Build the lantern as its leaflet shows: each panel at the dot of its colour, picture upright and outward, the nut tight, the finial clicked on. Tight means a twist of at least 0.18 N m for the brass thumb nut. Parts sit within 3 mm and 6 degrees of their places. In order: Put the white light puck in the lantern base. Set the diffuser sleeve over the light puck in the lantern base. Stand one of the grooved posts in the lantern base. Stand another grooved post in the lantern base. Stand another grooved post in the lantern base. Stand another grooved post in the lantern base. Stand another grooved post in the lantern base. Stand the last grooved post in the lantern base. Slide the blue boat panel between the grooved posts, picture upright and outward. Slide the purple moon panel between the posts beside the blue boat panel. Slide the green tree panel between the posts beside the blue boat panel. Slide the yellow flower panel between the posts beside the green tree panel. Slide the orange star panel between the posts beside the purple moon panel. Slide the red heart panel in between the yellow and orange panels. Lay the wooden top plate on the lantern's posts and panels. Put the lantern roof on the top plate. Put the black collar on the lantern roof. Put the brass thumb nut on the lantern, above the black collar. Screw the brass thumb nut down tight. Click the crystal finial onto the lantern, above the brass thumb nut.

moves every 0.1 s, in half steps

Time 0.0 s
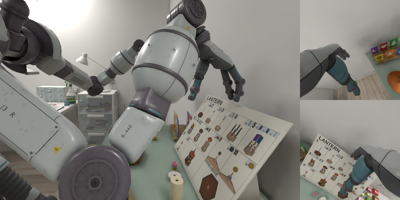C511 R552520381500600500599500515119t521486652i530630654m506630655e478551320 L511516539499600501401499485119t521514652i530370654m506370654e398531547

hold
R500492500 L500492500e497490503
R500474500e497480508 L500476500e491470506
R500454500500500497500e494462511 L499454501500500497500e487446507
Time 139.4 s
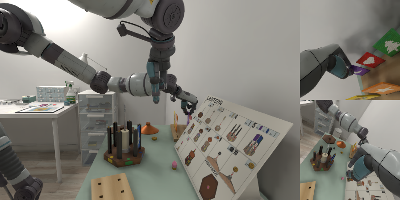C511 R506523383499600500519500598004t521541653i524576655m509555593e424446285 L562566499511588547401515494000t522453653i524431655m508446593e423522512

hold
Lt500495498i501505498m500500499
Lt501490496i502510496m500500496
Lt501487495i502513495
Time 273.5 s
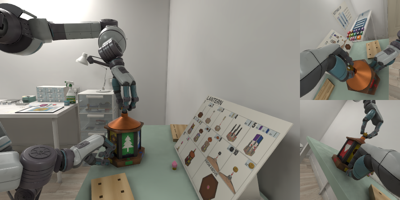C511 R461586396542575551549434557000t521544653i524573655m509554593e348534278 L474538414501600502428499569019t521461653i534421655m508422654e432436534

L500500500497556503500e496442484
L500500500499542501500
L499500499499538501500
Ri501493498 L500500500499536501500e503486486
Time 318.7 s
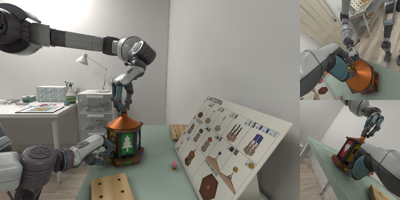C511 R460586396542575552549434557000t521544653i524573655m509554593e348534278 L475539414501600499558500581016t526461653i534423655m507425654e437463529

L497504503503578503500e535510424
L497506503504580501500t495476491
L499506501504580501500e533500420
L497506503504570501500t493476491
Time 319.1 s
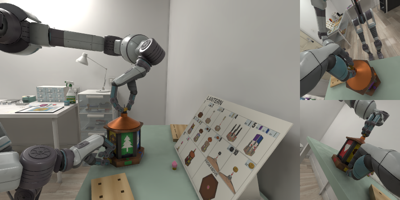C511 R460586396542575552549433557000t521544653i524573655m509554593e348534278 L475539414501600498592500539016t528461653i534423655m508425654e443465514

L497504503504542501500
Ri500495499 L499504504504516501500
Ri501495499 Lt491476491
Ri501495499
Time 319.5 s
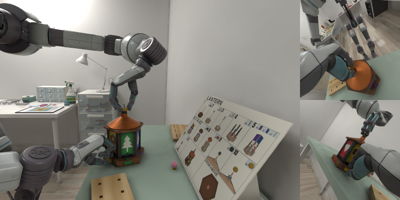C511 R460586396542575552549433557000t521544653i524573655m509554593e348534278 L475539414500600499596500528016t527461653i534423655m508425654e445465509

Lt495484495i498509497m501506497
Lt498496499i500502499m500501499
Ri500495499 Lt500501500i500499500m500499500
hold
Lt499500500i500499500m500499500
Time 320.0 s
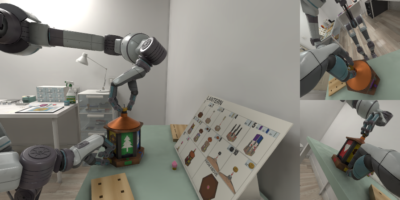C511 R460586396542575552549433557000t521544653i524573655m509554593e348534278 L475539414500600499596500527020t529463653i535422655m508423654e445465509

Lt499500500i500499500m500499500
Lt499503500i500496500m500497500
Lt497508500i500493500m501492500
Ri500495498 Lt495508500i499493500m501490500
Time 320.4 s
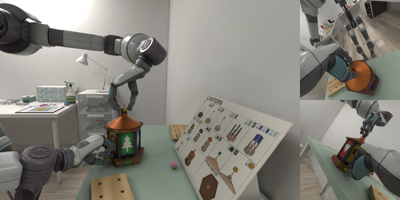C511 R460586396542575552549433557000t521544653i524572655m509554593e348534278 L475539415500600500596500527028t527467653i535418655m508419654e445465509

Lt495504500i499496500m501494500
Lm501499500
hold
Lm500501500
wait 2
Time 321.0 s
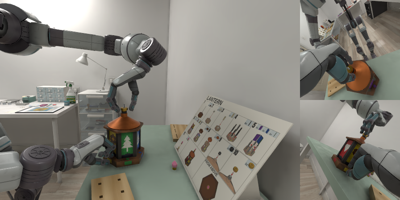C511 R460586396542575552549433557000t521544653i524572655m509554593e348534278 L475539415500600500596500527037t522471653i534414655m509414654e445465509

R494486491e496488490 L500476500
R487466482e492470474 L503448497500498500500t499500500i500499500m500499500
R483448469i500498500e488452462 L516426493500490500500e501458499
R479446456497500500500i499503501e486438455 L528428486500480500500e503462492
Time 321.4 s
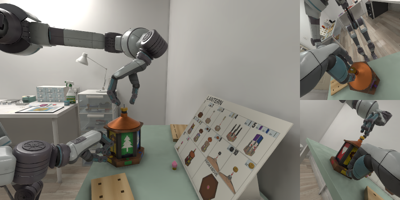C511 R458580392542575551549434557000t521544653i525568654m509554593e346528273 L476530414500600500595500530037t522471653i534413655m509413654e445460509

R485440442494500503500i499504501e491420445 L547456479500470500500e504480484
R494436431494500506500e501400438 L557494475500464500500e507500479
R504432424491500508500e515380435 L564532474501462501500e507520476
R508428422490502510500e525362437 L567550474500460500500e507530473
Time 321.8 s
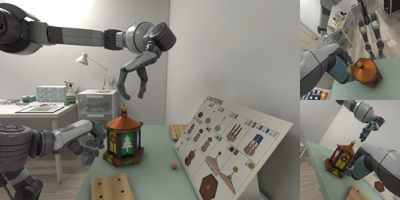C511 R456567379539579547551438560000t521544653i524572655m509554593e346508261 L487526409500600501586500552038t521471653i534413655m509413654e446459505

R509426424486502511500e533342442 L564564474499460499500e506536475
R508430428486502511500e534338455 L560564475499462499500e503536475
R506448446489500511500 L543550483499472499500e502528482
R505470468493500507500 L524530490500484497500
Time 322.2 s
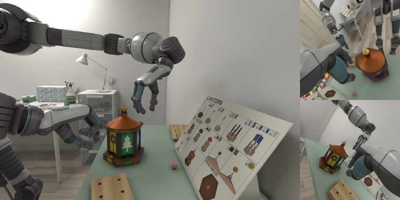C511 R458553364533586539557449564000t521544653i524572655m509554593e353477251 L499538404498600500570501572038t521471653i534413655m509413654e447465499

R500484483496500504500 L514522494500490497500
R499486484496500504500 L513518493500492497500
R502484484496500504500 L514516494499492499500
R503484486496500504500 L514516494499492499500
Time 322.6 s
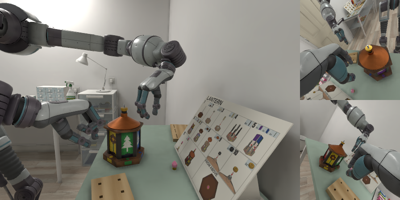C511 R458550360531588536558452566000t521544653i524572655m509554593e355467250 L502542403499600501565500576038t521471653i534413655m509413654e447467498

R502486484496500504500 L514518494499490499500
R503484483493500504500 L513516493500490500500
R503482480491502506500e497470497 L516520493500490500500e502508490
R505470468489502511500e489462497 L527540488500484500500e499510476
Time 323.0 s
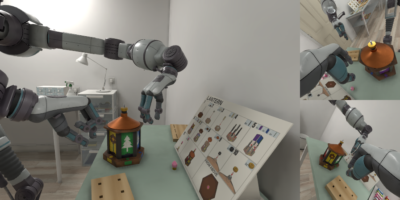C511 R457546357529590534560456567000t521544653i524572655m509554593e355460249 L504548402498600501559501581038t521471653i534413655m509413654e448473497

R510452445481504515500e479446498 L548528481499474496500e496502465
R501470426476506527500e482452498 L541586479500468503500e500550460
R512438421470508527500 L554592475500464500500e500556458
R515426424470506527500 L565580475500462497500e496546448
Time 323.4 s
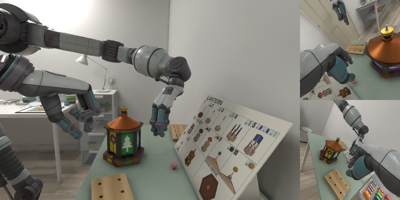C511 R459535344517597519566474570000t521544653i524572655m509554593e351449249 L515558397499600500541500591037t521471653i534413655m509413654e448477488

R509438438473504527500 L558592476501462499500e493554439
R508446445477504522500 L545590481501468499500e493552445
R505456456481504518500 L528574486500480497500e492542458
R505470470487502513500 L513552493e492528474
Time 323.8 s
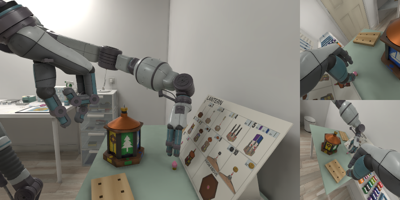C511 R460525331502600503571497571000t521544653i524572655m509554593e351446249 L525574393498600500520500598037t521471653i534413655m509413654e446487475

R500486489493500507500 L501530499
R500496500
hold
L500500500
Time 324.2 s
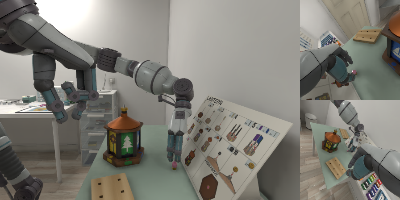C511 R460523330499600500571501571000t521544653i524572655m509554593e351447249 L525578393499600500519500598037t521471653i534413655m509413654e446489474

hold
L501504499500498500500
L501520499
L503540500
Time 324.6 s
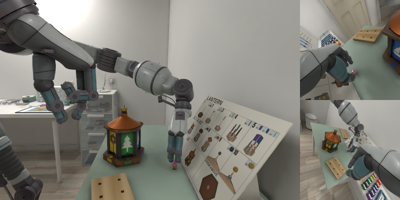C511 R460523330499600500571501571000t521544653i524572655m509554593e351448249 L525579393499600500518500598037t521471653i534413655m509413654e446490473

L501548499
L501544501
L500526500
hold
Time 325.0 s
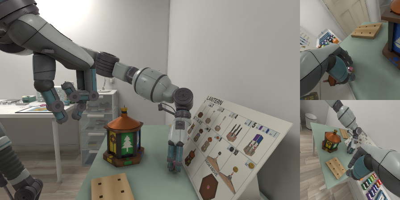C511 R460523330498600500571501571000t521544653i524572655m509554593e351448249 L525588393499600500518500598037t521471653i534413655m509413654e444495467

L500500500
Lt500498500i500502500m500501500
Lt500494500i500505500m500505500
Li500505500
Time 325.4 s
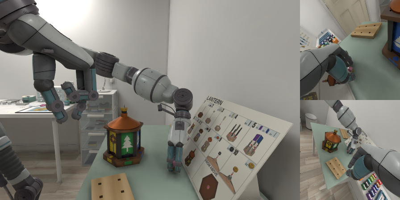C511 R460523330499600500571501571000t521544653i524572655m509554593e351448249 L525588393499600500518500598033t521469653i534415655m509414654e444495467

Lt500495500i500505500m500505500
Lt500496500i500505500m500505500
Lt500496500i500505500m500505500
Lt500496500i500506500m500505500
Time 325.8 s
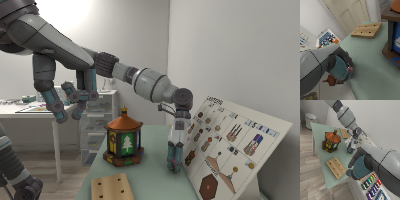C511 R460523330498600500571501571000t521544653i524572655m509554593e351448249 L525588393499600500518500598021t522463653i534422655m509421654e444495467

Lt500495500i500506500m500505500
Lt500495500i500506500m500505500
Lt500500499i500501500m500505500
Lt500494498i499503499m500502499
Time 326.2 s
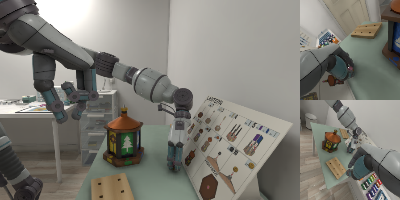C511 R460523330499600500571501571000t521544653i524572655m509554593e351448249 L525588392499600500518500598014t521461654i534426655m509426655e444495467

Lt501487496i499506497m500504497
Lt501486496
hold
Lt501488497
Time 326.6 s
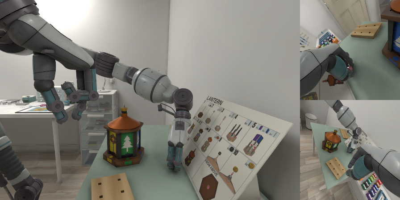C511 R460523330498600500571501571000t521544653i524572655m509554593e351448249 L525588393499600500518500598012t521459653i534426654m509425654e444495467

Lm499505498
Li498507498
L500498500t501488497
L496478501m500506498
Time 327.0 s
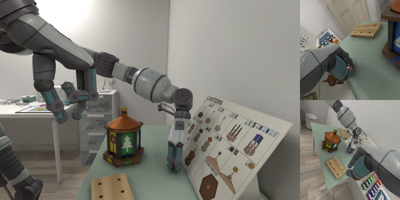C511 R460523330498600500571501571000t521544653i524572655m509554593e351448249 L525588393499600500518500598012t521459653i534426655m509425654e444495467

L489452506t502487496e512466555
L474430514t502486496i499508498e513448591
L455422519t502484495i499509497m500507497e510442610
L442418524e505442616
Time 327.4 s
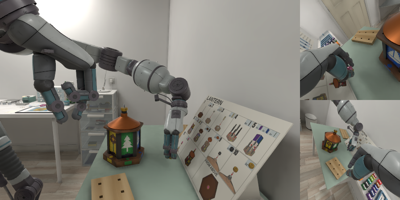C511 R460523330499600500571501571000t521544653i524572655m509554593e351447249 L522578394500600501518499598012t521458653i534426655m509425654e446486484

L439414526e498440606
L439412526m499507497e494438593
L440414525e489440583
L439416524e487442575
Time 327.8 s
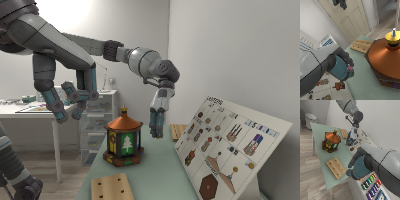C511 R460523330499600500571501571000t521544653i524572655m509554593e351447249 L508558400501600501518499598012t521458653i534427655m509426654e445472505

L439416524e485442571
L438414525e481440566
L436418526e478444563
L435418528e474444562
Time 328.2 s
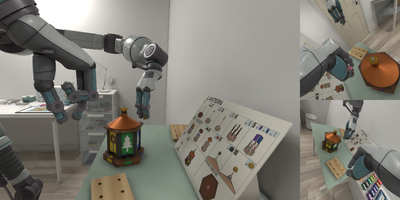C511 R460523330498600500571501571000t521544653i524572655m509554593e351447249 L496542405500600501518499598012t521458653i534427655m509426654e441459519

L429428530e471450562
L423438530e468456562
L422450532e467462561
L439478526e476480544
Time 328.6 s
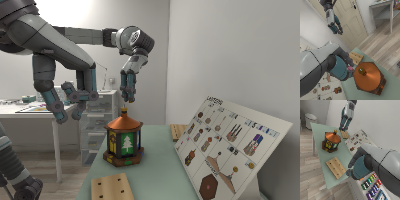C511 R460523330499600500571501571000t521544653i524572655m509554593e351447249 L480527412501600500518500598012t521458653i534427655m509426654e435449532

L463504517e486498525
L484512507e494506508
Le499504501
L501500499
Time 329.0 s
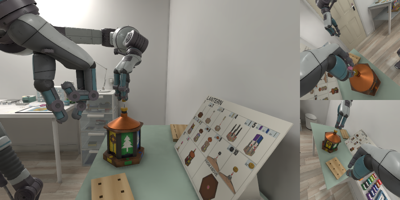C511 R460523330499600500571501571000t521544653i524572655m509554593e351447249 L475527414500600500518500598012t521458653i534427655m509426654e433449536

hold
L499500501
L499506501501500501500
L499514501
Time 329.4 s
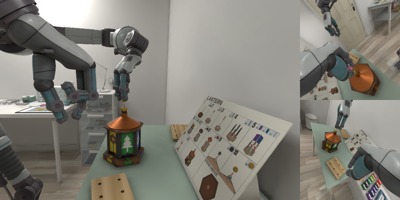C511 R460523330499600500571501571000t521544653i524572655m509554593e351447249 L474528414499600501518500598012t521458653i534427655m509426654e433449536

L500516500500500503500
L501510501
L500508500
L500508500
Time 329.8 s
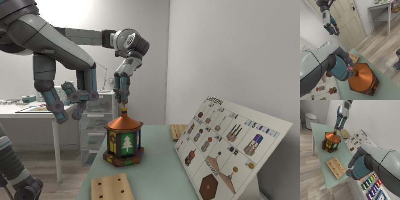C511 R460523330498600500571501571000t521544653i524572655m509554593e351448249 L474530414498600501518500598012t521458653i534427655m509426654e433451536

L500508500
hold
hold
hold
L499504499t503482494i498510496m500509496
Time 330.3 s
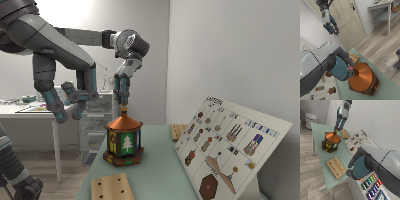C511 R460523330498600500571501571000t521544653i524572655m509554593e351448249 L474531414498600501518500598012t521458653i534427655m509426654e433452535

L500508500t503476492i497513496m499511495
L500510500t503476491
L500508500e501496496
L500508500t504475491i498513495e501494496
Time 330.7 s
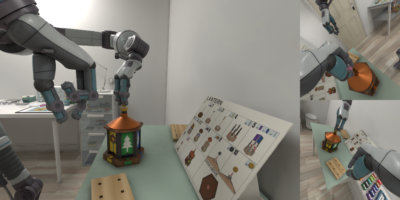C511 R460523330499600500571501571000t521544653i524572655m509554593e351448249 L474532414498600500518500598011t521458653i533427655m508427654e433452535

Le501498499
hold
hold
L499502499
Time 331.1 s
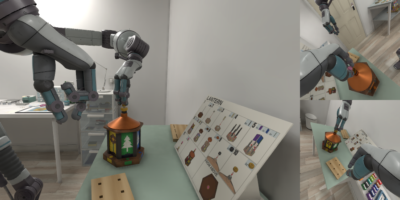C511 R460523330498600500571501571000t521544653i524572655m509554593e351448249 L474532414498600500518500598010t521458653i534428654m508427653e434452535

L499498499
L499496499
hold
hold
L499500499
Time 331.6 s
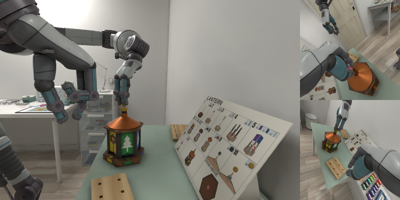C511 R460523330498600500571501571000t521544653i524572655m509554593e351447249 L474532414498600501518500598010t521458653i534428654m508427653e433451535

Lt503481494i498509497m500508497
Lt501493498i499503499m500503499
Lt500501500i500499500m500499500
hold
L500502500i500499500m500499500
Lt501500500i500499500m500499500
Lt500502500i500497500m500497500
Lt500506500i500491500m500492500
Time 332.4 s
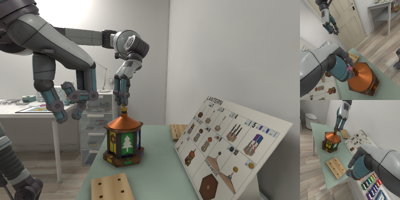C511 R460523330498600500571501571000t521544653i524572655m509554593e351448249 L474532414498600501518500598018t521462653i534424655m508423654e434452535

Lt500511499i500489500m500488500
Lt501510500i500489500m501489501
Lt500506500m501495501
hold
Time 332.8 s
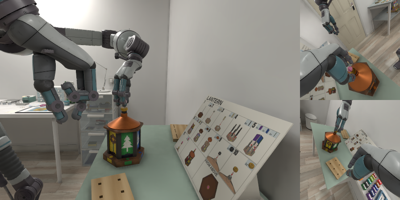C511 R460523330498600500571501571000t521544653i524572655m509554593e351448249 L474532414498600501518500598040t521472653i534412655m509412655e434452535

L500496500
L500476500i499500500
L501454501
L507438513500496500500e490464513
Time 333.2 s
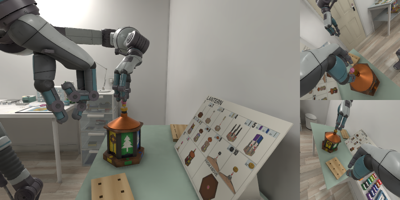C511 R460523330499600500571501571000t521544653i524572655m509554593e351447249 L475526414498600501518500598040t521473653i533412655m509412655e433450536

L515438530500490500500
L531456557500482500500
L545482580500474500500e464486549
L553502591500470500500e461494552
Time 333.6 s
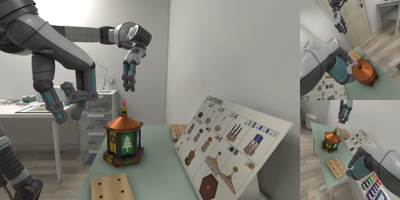C511 R460523330499600500571501571000t521544653i524572655m509554593e351447249 L480519425498600501506500600040t521473653i533412655m509412655e428444543

L553508591500470500500e461498549
L552514590499470499500e463502545
L552514587500470497500
L550516585501472499500
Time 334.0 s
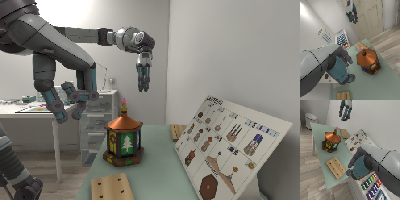C511 R460523330499600500571501571000t521544653i524572655m509554593e351447249 L493521446499600500481500598040t521473653i533412655m509412655e420445553

L546514581501474499500
L539512568501478499500e477500522
L528508548501484499500e484496515
L517504526501490499500e491496508
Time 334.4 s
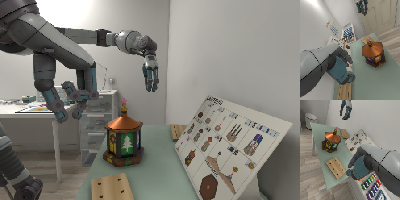C511 R460523330499600500571501571000t521544653i524572655m509554593e351447249 L500524459499600500467500595040t521473653i533412655m509412655e415445558

R499502499 Le497500503
hold
hold
hold
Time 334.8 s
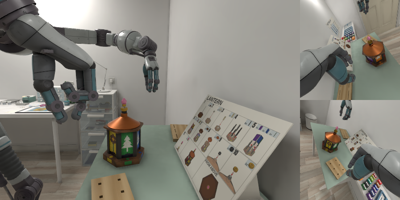C511 R460523330498600500571501571000t521544653i524572655m509554593e351447249 L501524459499600500467499594040t521473653i533412655m509412655e415445558

hold
L500498500
L500498500
hold
hold
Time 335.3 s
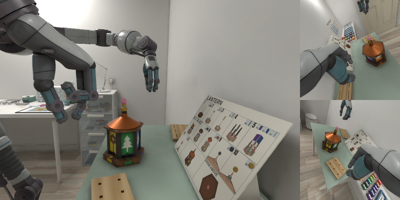C511 R460523330499600500571501571000t521544653i524572655m509554593e351447249 L501524459499600500467499594040t521473653i533412655m509412655e415445558

hold
hold
hold
hold
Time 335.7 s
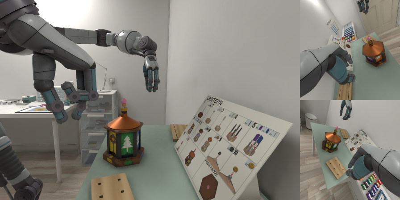C511 R460523330498600500571501571000t521544653i524572655m509554593e351447249 L501524459499600500467499594040t521473653i533412655m509412655e415445558

hold
hold
hold
hold
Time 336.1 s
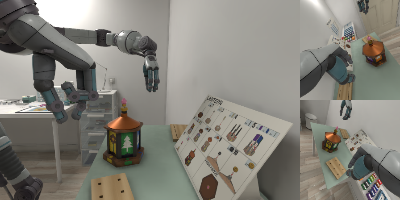C511 R460523330498600500571501571000t521544653i524572655m509554593e351447249 L501524459499600500467499594040t521473653i533412655m509412655e415445558

done
